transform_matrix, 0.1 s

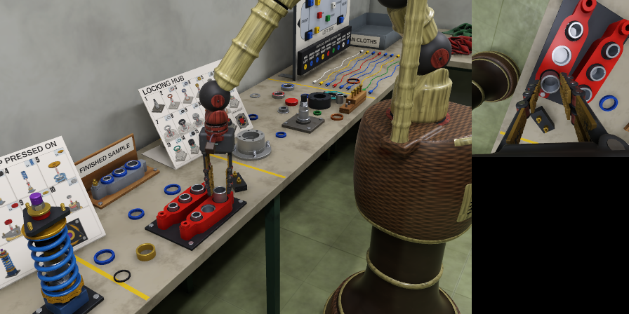R 301 566 87, 1 2 -100, 74 68 2, 38. Base. Camera -621 1229 799, 69 -54 -48, -64 -77 -5
matrix: -0.677 0.736 0.007 0.301 0.736 0.676 0.019 0.566 0.010 0.018 -1.000 0.087; gripper: 0.038
base: 0.000 0.000 0.000

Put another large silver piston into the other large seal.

matrix: -0.649 0.760 0.007 0.300 0.760 0.649 0.019 0.565 0.010 0.017 -1.000 0.080; gripper: 0.029
